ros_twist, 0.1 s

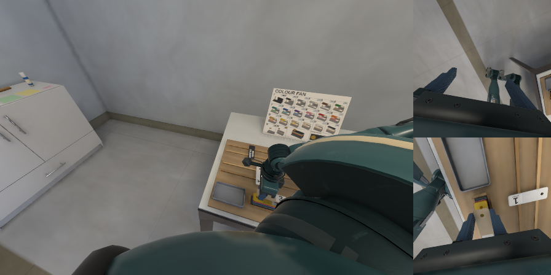R 194 -372 97, 0 0 -100, 60 -80 0, 34. L 405 339 400, 0 0 -100, 0 -100 0, 110. Base. Head -35 41. Camera 99 -48 612, 62 -43 -66, -57 -82 0

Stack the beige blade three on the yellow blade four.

right_twist: {linear: {x: 0.006, y: -0.001, z: -0.027}, angular: {x: 0.00, y: 0.00, z: 0.00}}
right_gripper: {position: 0.030}
left_twist: {linear: {x: 0.000, y: 0.000, z: 0.000}, angular: {x: 0.00, y: 0.00, z: 0.00}}
left_gripper: {position: 0.110}
cmd_vel: {linear: {x: 0.000, y: 0.000}, angular: {z: 0.00}}
head: {pan: 0.00, tilt: 0.00}
